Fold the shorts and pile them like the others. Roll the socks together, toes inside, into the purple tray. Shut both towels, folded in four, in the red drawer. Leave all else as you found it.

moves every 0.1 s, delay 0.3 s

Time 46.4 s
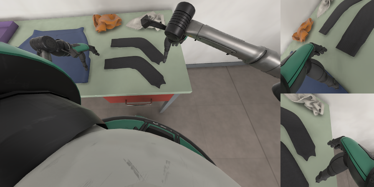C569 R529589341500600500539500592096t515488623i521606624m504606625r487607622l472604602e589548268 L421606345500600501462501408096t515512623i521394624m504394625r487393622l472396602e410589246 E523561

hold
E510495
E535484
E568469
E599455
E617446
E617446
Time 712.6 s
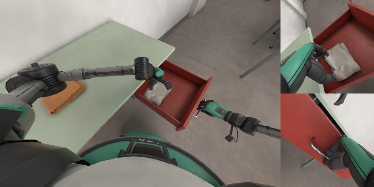C562 R591645301481589542429458556000t514539624i520550626m504547625r487553622l473549609e625542226 L518607323500600500437500422058t515490624i521417625m504417625r487416622l472415609e417562298 E509554

L472480498
L470484499500500500500
L468487499501500499500
L467489499
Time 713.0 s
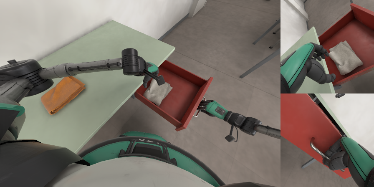C562 R592645301481589542429458556000t514539624i520550626m504547625r487553622l473549609e625542226 L508598322500600501437501422058t515490624i521417625m504417625r487416622l472415609e409557296 E509554

L466490500501500499500
L465491501501500499500
L464492502502500499500
L463493503502500498500
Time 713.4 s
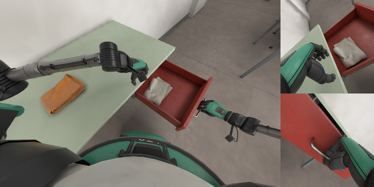C562 R592645301481589542429458556000t514539624i520550626m504547625r487553622l473549609e625542226 L497593322502600502438503422058t515490624i521417625m504417625r487416622l472415609e396551289 E509554

L462494503
L464496503501500499500
L468497504501500499500
L475498503501500499500
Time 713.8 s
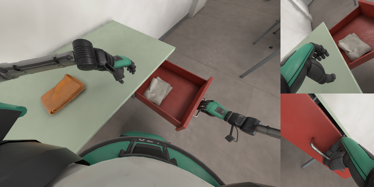C562 R592645301481589542429458556000t514539624i520550625m504546625r487553622l473549609e625542226 L480589323504600505438506422058t515490624i521417625m504417625r487416622l472415609e383543276 E509554

L482499503
L490500501
hold
L500500500
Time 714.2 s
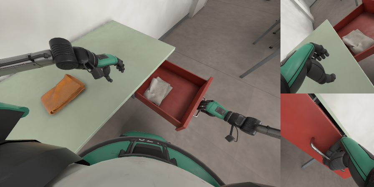C562 R592645301481589542429458556000t514539624i520550625m504546625r487553622l473549609e625542226 L467588324505600507438509422058t515490624i521417625m504417625r487416622l472415609e375535263 E509554

hold
hold
hold
L507500500t500495500i500506500m500505500r500506500l500505500
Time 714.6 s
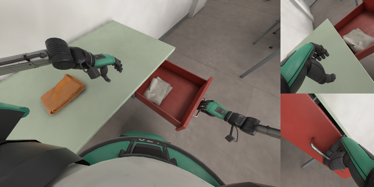C562 R592645301481589542429458556000t514539624i520550625m504546625r487553622l473549609e625542226 L466588324505600507438509422058t515490624i521417625m504417625r487416622l472415609e374533260 E509554

L515500500r500510500
L525501500t500495500i500505500m500505500r500505500l500504500
L531502501t500496500i500505500m500505500r500504500l500504500
L534503501499500501500t500496500m500505500l500504500e520519534
L535505502t500496500e523518534
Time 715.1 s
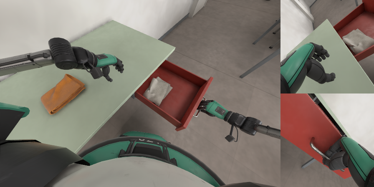C562 R592645301481589542429458556000t514539624i520550625m504546625r487553622l473549609e625542226 L467588324505600506438508422052t515487624i521420625m504420625r487420622l472418609e375535263 E509554

L535506502t500496500m500501500
L534507503500500501500t501485497i499507499m500504499
L533507504t500497500i500501500m500501500
L532508505t500503501i500499501
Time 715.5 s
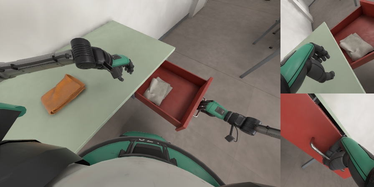C562 R592645301481589542429458556000t514538624i520550625m504546625r487553622l473549609e625542226 L480589325505600505438507422041t515482624i521426625m504426625r487426622l472423609e383543276 E509554

L531509506499500500500
L530509507m500499500
L530510509500500501500t500501500
L530512510500500501500e529509517
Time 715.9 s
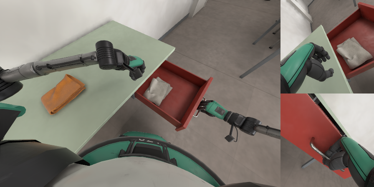C562 R592646301481589542429458556000t514539624i520550625m504546625r487553622l473549609e625542226 L496593327504600505438506422033t515476624i521428625m504428625r487426622l472424609e395551288 E509554

L530514511499500501500
L530516512499500501500
L529518512499500501500
L528520512
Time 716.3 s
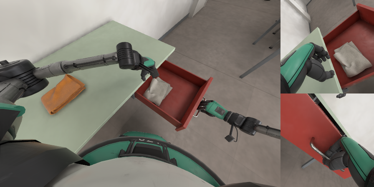C562 R592646301481589542429458556000t514538624i520550625m504546625r487553622l473549609e625542226 L507597330503600504438505422037t515479625i521427626m504427625r487426622l472424609e407556295 E509554

L524522512499500500500
L521524512499500501500
L516524512
L512525511
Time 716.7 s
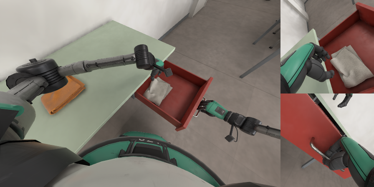C562 R591645301481589542429458556000t514538624i520550625m504546625r487553622l473549609e625542226 L520605335501600501438502422037t515479625i521427626m504427625r487426622l472424609e420560300 E509554

L508528510e511507499
L506531509
L505529508
L503527506
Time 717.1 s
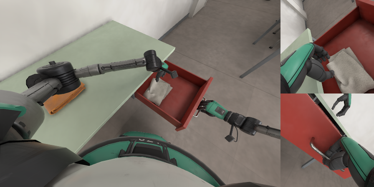C562 R591645301481589542429458556000t514538624i520550625m504546625r487553622l473549609e625542226 L528615340500600500437500422037t515479625i521427626m504427625r487426622l472424609e429564301 E509554

L502521505
Rt499514495m500498498 L501516503
L500508501
L500503500
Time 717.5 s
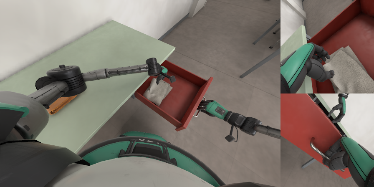C562 R592645301481589542429458556000t514538624i520550625m504546625r487553622l473549609e625542226 L530626343500600500438500422037t515479625i521427626m504427625r487426622l472424609e434568299 E509554

hold
hold
L502503501
L504506503
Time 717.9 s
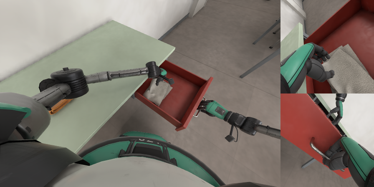C562 R592645301481589542429458556000t514539624i520550625m504547624r487553622l473549609e625542226 L530632345500600500438500422037t515479625i521427626m504427625r487426622l472424609e435569299 E509554

L506509505
L507512506
L507514505
L505515505
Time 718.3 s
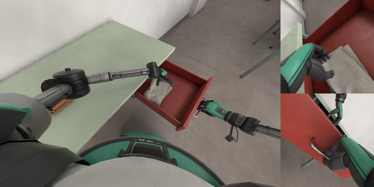C562 R592645301481589542429458556000t514539624i520550625m504547624r487553622l473549609e625542226 L531634346500600500438500422037t515479625i521427626m504427625r487426622l472424609e436570298 E509554

L504516503
L502516502
L501515500e506502499
L500514500
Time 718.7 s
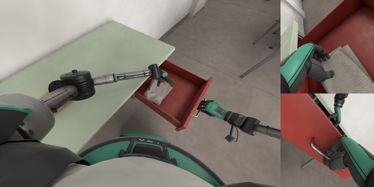C562 R591645301481589542429458556000t514539624i520550625m504547624r487553622l473549609e625542226 L534639348500600500438500422037t515479625i521427626m504427625r487426622l472424609e441571298 E509554

L500510500
L500508500
L500504500
Li500499500
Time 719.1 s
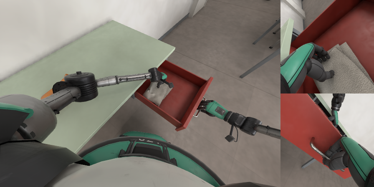C562 R592645301481589542429458556000t514539624i520550625m504547624r487553622l473549609e625542226 L534646348500600500438500422037t515479625i521427626m504427625r487426622l472424609e444572297 E509554

Lm500499501
hold
Lt500497500i500503500m500502501r500503500l500503500
Lt500494500i500505500m500505500r500506500l500505500
Li500505500m500505500
Lt500494500i500506500m500505500r500506500l500505500
Lt500494500i500506500m500505500r500506500l500505500
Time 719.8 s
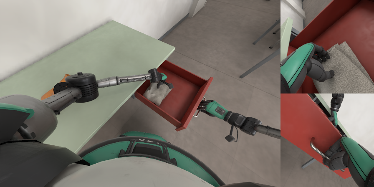C562 R592645301481589542429458556000t514539624i520550625m504547624r487553622l473549609e625542226 L535647348500600501438501422036t515479625i521428625m504428625r487427622l472425609e444573297 E509554

Lt500494500i500506500m500505500r500506500l500505500
Lt500493499i500507499m500505500r500506500l500506500
L499503500t500492499i500507499m500505500r500506500l500506500
Lt501496499i500507499m500505500r500506499l500506500
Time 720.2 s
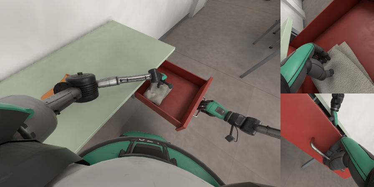C562 R592645301481589542429458556000t514539624i520550625m504547624r487553622l473549609e625542226 L535647348500600501438501422027t515475625i521433626m504433625r487433622l472430609e444573297 E509554

Li500506500m500505500r500507499l501506500
Li500506500m500506500r500506499l501506500
Li500507499m500506499r500505500l500506500
Li500509499m500506499r500505500l500506500
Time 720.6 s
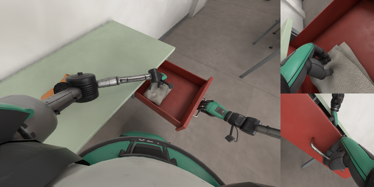C562 R592645301481589542429458556000t514539624i520550625m504547624r487553622l473549609e625542226 L535647348500600501437501422018t514473625i521439626m504439626r487441622l472439609e444573297 E509554

Li500505499m500507499r500506500l500506500
Lt500495499i500502498r500506500l500505500
Li499501499m501507499
Lt501486497i499508498m501503498
